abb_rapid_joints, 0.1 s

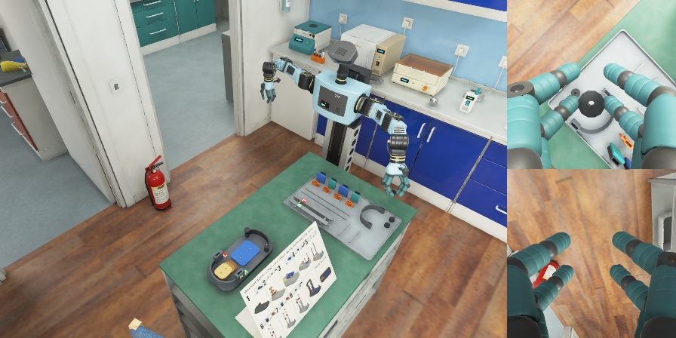R joints 99 115 -74 138 -74 109 130, 254 -394 177, 0 -1 -100, 26 97 -1, 37, tips 19 -26 131, 19 27 131, -19 27 131, -19 -27 131. L joints 114 50 -97 30 -104 82 -68, 590 647 276, 35 35 -87, 71 -71 0, 20, tips 18 18 131, 19 -18 131, -19 -20 132, -19 20 132. Torso joints 688. Base. Camera 1723 904 1314, -53 -52 -67, -70 72 -1
T_ROB_R: MoveAbsJ [98.7,115.0,-73.8,137.7,-74.2,108.7,129.8], vmax, fine, tool0;
T_ROB_R: g_MoveTo 37.0;
T_ROB_R: Set_thumb [18.6,-26.5,130.7];
T_ROB_R: Set_index [18.6,26.7,131.4];
T_ROB_R: Set_middle [-18.6,26.7,131.4];
T_ROB_R: Set_ring [-18.6,-26.8,131.4];
T_ROB_L: MoveAbsJ [114.4,50.0,-97.0,29.6,-104.3,81.6,-68.0], vmax, fine, tool0;
T_ROB_L: g_MoveTo 20.2;
T_ROB_L: Set_thumb [18.4,18.4,131.0];
T_ROB_L: Set_index [18.6,-18.0,131.2];
T_ROB_L: Set_middle [-18.6,-19.6,131.6];
T_ROB_L: Set_ring [-18.6,19.7,131.7];
Set_torso [687.7];
Set_base [0.0,0.0,0.0];

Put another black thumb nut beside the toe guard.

T_ROB_R: MoveAbsJ [98.7,115.2,-73.9,137.6,-74.2,108.7,129.5], vmax, fine, tool0;
T_ROB_R: g_MoveTo 37.4;
T_ROB_R: Set_thumb [18.6,-27.4,131.2];
T_ROB_R: Set_ring [-18.6,-26.7,131.4];
T_ROB_L: MoveAbsJ [114.5,50.1,-97.0,30.1,-104.4,81.7,-67.7], vmax, fine, tool0;
T_ROB_L: g_MoveTo 20.1;
T_ROB_L: Set_thumb [18.4,18.6,131.0];
T_ROB_L: Set_index [18.6,-18.3,131.3];
T_ROB_L: Set_middle [-18.6,-11.7,129.6];
T_ROB_L: Set_ring [-18.6,11.6,129.6];
Set_base [-11.8,-45.3,0.1];
